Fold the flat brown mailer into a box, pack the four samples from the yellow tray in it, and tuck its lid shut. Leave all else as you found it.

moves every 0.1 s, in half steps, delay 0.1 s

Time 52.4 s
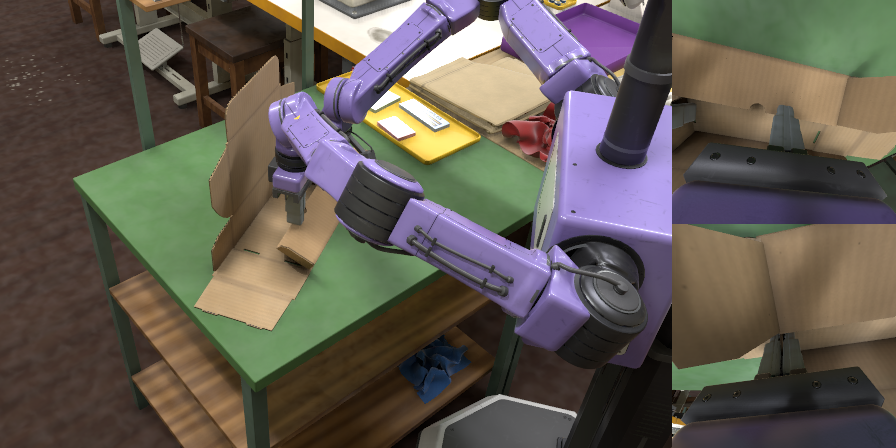C541 R493720539465593511469499405007e577629569 L490714500499600501469501405000e521640424

L503482490498504496500
R499536507 L503450477498506496500
L509426453497506498500
L521426435498504499500e500438423
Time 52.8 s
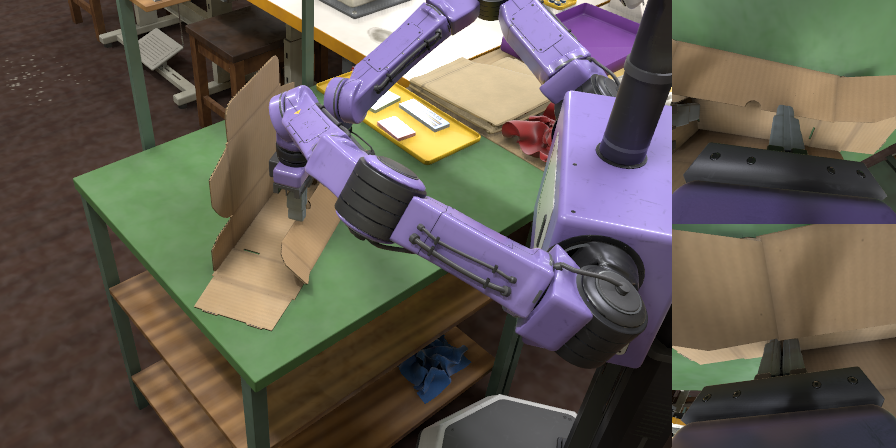C541 R493720539465593511469499405007e577629568 L491708497499600501467501406000e521637422

L539452416499502502500e500440398
L552478406500500503500e504448386
L562498401502500504500e512454386
L562508401502500504500e516464390
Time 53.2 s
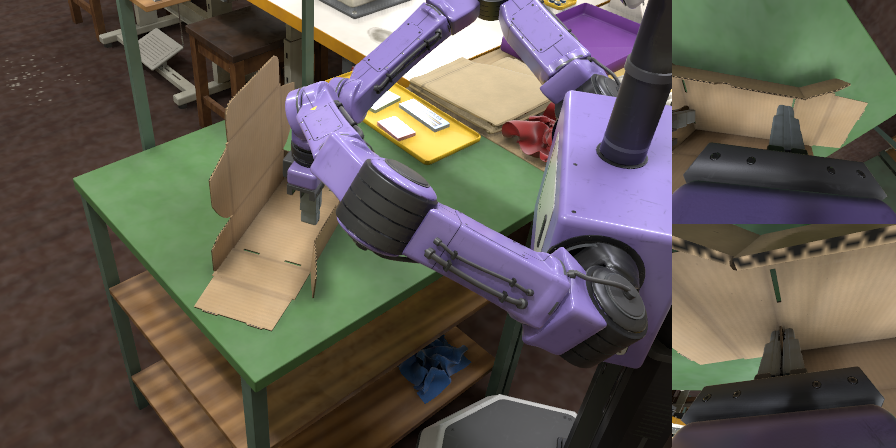C541 R493720539465593511469499405007e577629568 L501699479496600502466500406000e522624400

L548530408502500504500e513484403
L530554421500500503500e506504423
L493566445500500503500e495522452
L457558471e486530479
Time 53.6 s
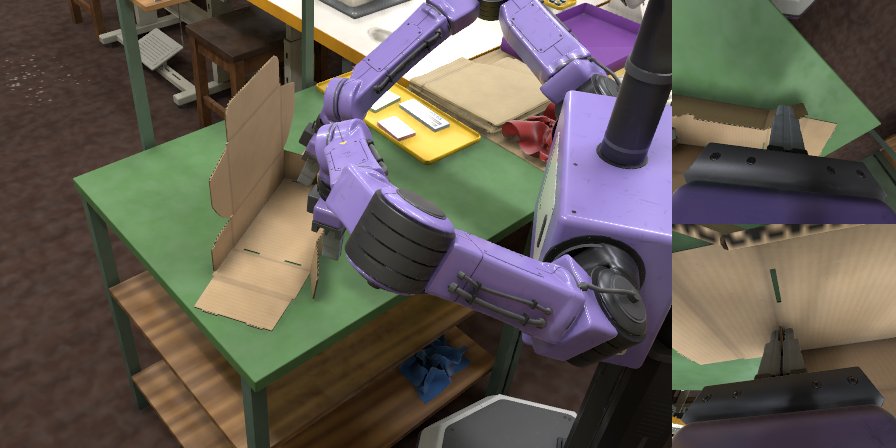C541 R493720539465593511469499405007e577629568 L507706464492600504466501406000e523623385

L425536494e483532502
L413514512e483528522
L414500537498500496500e482524545
L425494558497500495500e483522566
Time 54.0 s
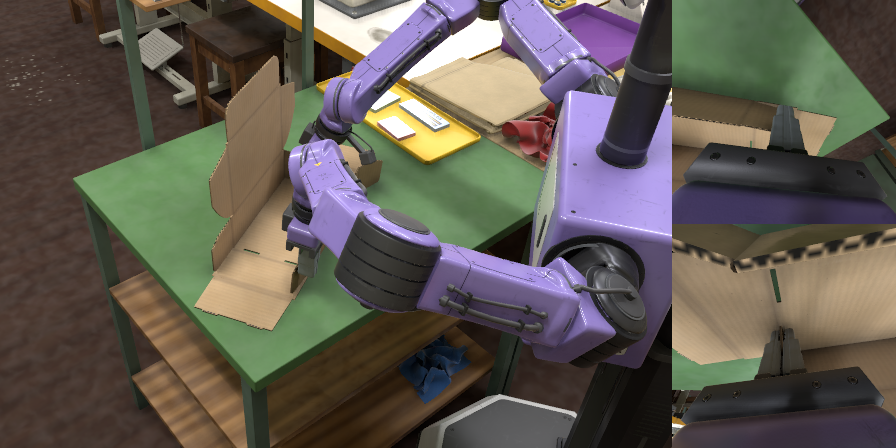C541 R493720539465593511469500405007e577629568 L494710465493600503466501406000e520629387

L449494577496500492500e487520584
L473496588496500492500e493518592
L502500594496500492500e500516590
L528504589498500490500e505514581
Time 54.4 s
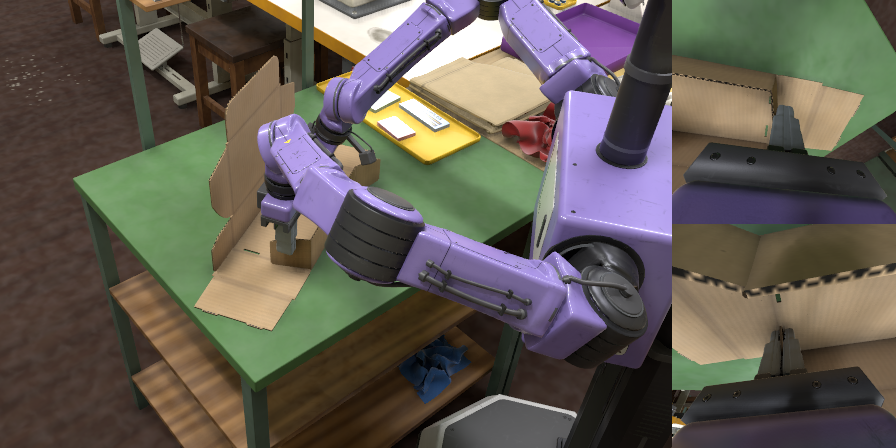C541 R493720539465593511469500405007e577629568 L488708479499600500466500406000e518632404

L553508571498500490500e508504557
L567512551498500493500e508496537
L552512528498500496500
L523508513500500497500
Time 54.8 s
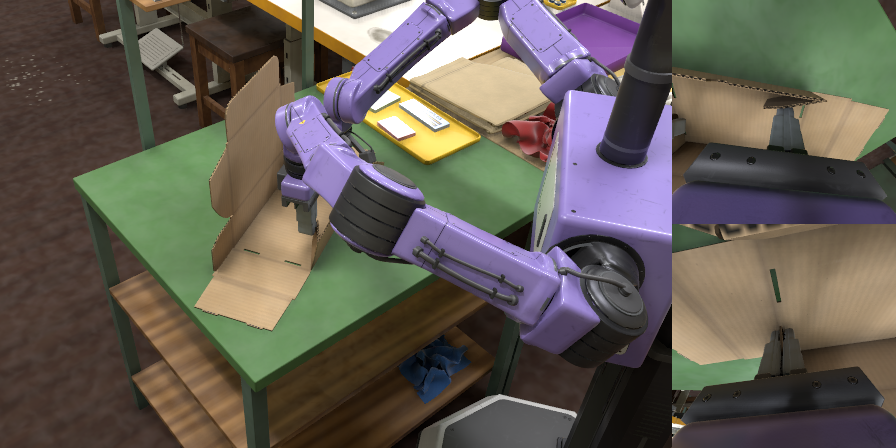C541 R493720539465593511469500405007e577629568 L498709489503600499466500406000e519633412

hold
L498500503
L500468500502500501500
L509436495502500504500
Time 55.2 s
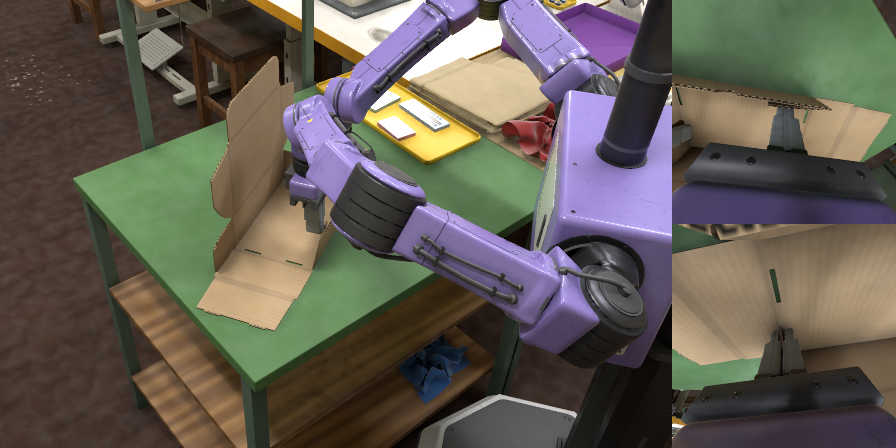C541 R493720539465593511470500405007e577629569 L500709489503600499466500406000e519632412

L543438481502500504500e517448460
L576476469500500503500e515456453
L580528467e506480461
L557560474
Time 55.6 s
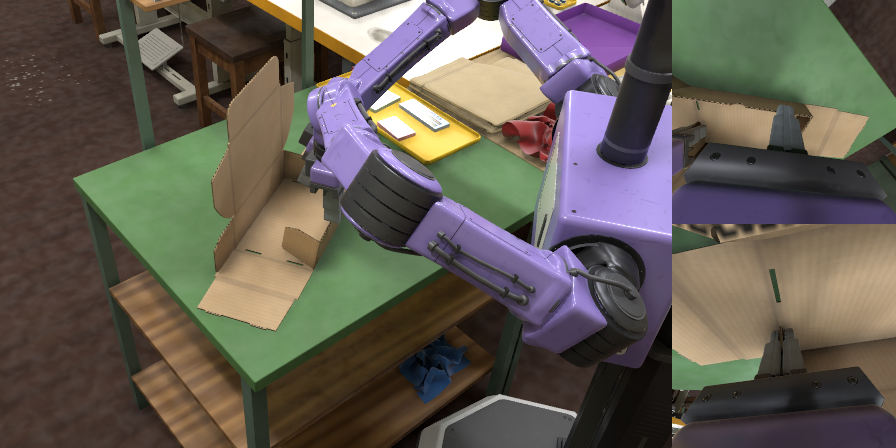C541 R493720539465593511470500405007e577629568 L510700485500600501466500406000e522624407

L509556489
L468532505
L445512515
L442506518e489524514
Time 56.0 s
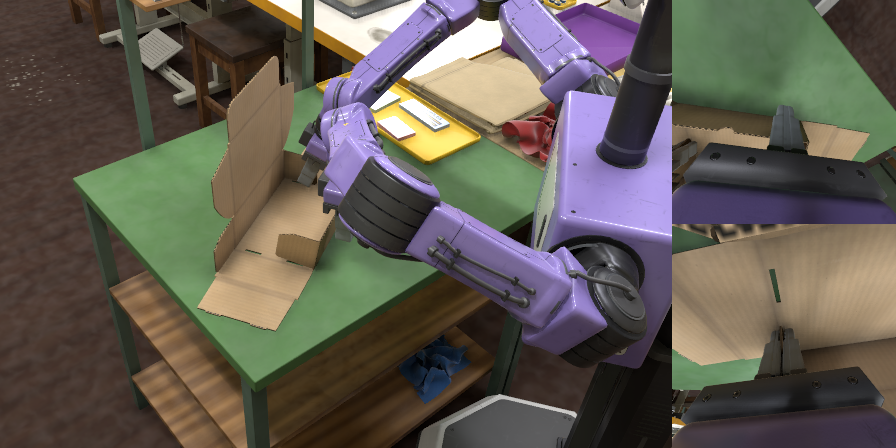C541 R493720539465593511470500405007e577629568 L512707483500600500466500406000e522625405

L459506513
L476504501
L483504466
L478504431
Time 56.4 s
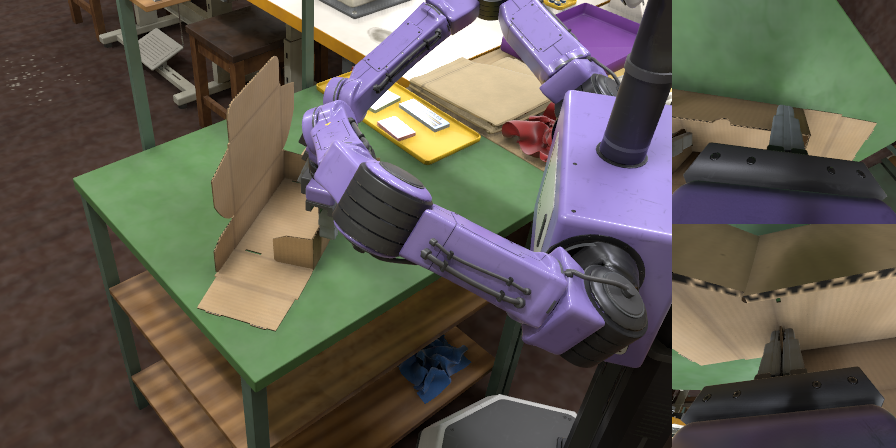C541 R493720539465593511470500405007e577629568 L506708483500600500466500406000e520628405

L463506412500500503500e499496415
L445506415502500504500e499504418
L420508436504500511500e498512435
L409508460506500515500e497514459
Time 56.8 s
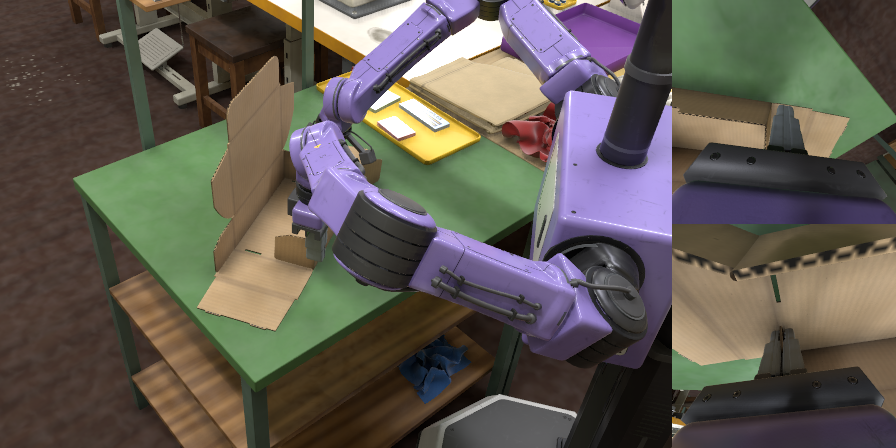C541 R493720539465593511470500405007e577629569 L499708469498600502466501406000e520627393

L430508482503500512500e496512479
L463506496
L488504503
hold
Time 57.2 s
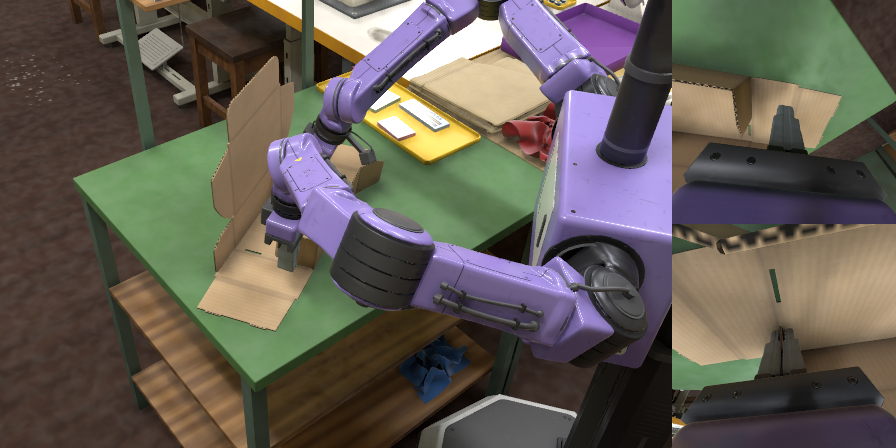C541 R493720539465593511470500405007e577629568 L489708465491599504466500406000e519629387

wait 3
L492506507
L491508508
hold
hold
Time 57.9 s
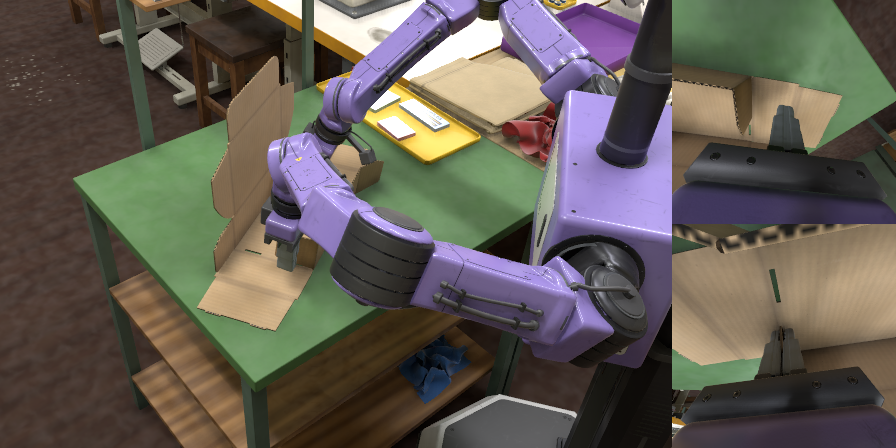C541 R493720539465593511470500405007e577629568 L488709465491599504466500406000e519630388

hold
R501534506 L448508502523496503500
R502532507 L401510502545492508500
L365512499561490510500e492576414
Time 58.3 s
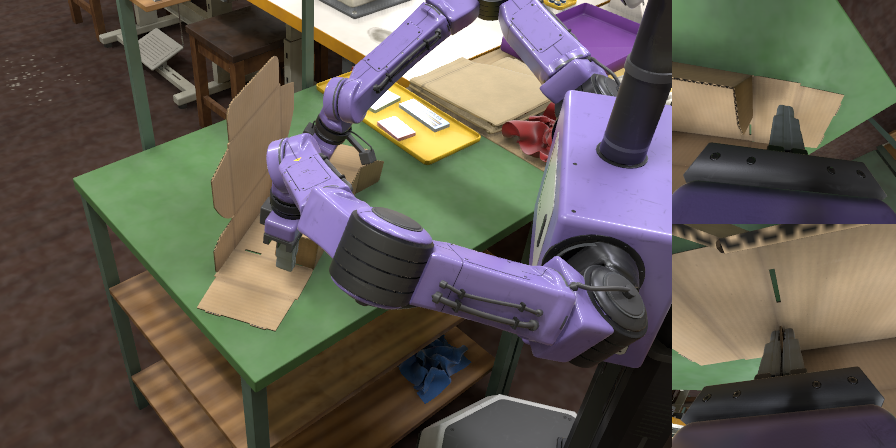C541 R493720539465593511470500405007e577629568 L484709466489599511467507406000e519633383

L364510501565490511500e494584424
L367510509567490510500e495590442
L378508521563488507500e494586469
L402510539556488504500e488578498
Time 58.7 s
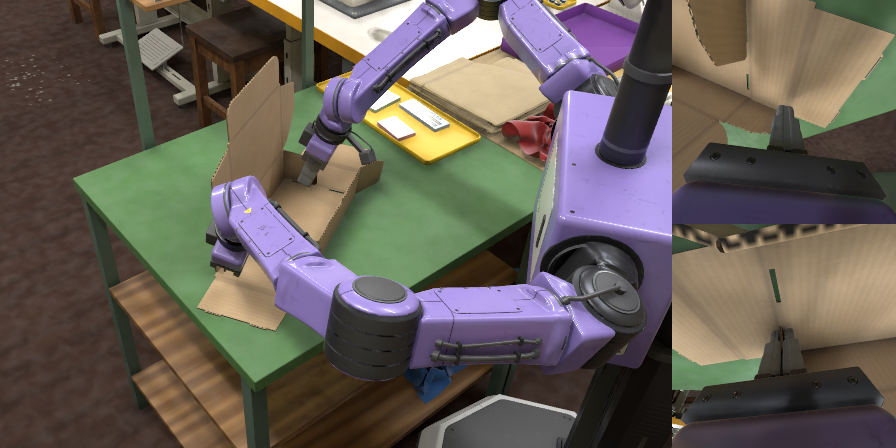C541 R493720539465593511470500405007e577629569 L464710466483589543470537412000e518644374

L433508554544490502500e486564517
L483506556523494503500
L525504546505498504500
L555502524484500507500
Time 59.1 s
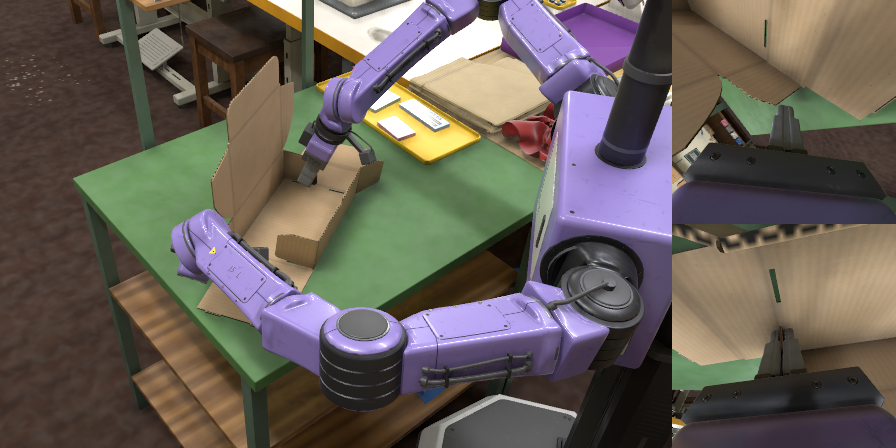C541 R493720539465593511470500405007e577629569 L452711475479573565474560424000e516654376

L565502506471500510500
L563504502462500513500e508424519
L557506505459500513500e507428536
L550506517456500513500e505434558
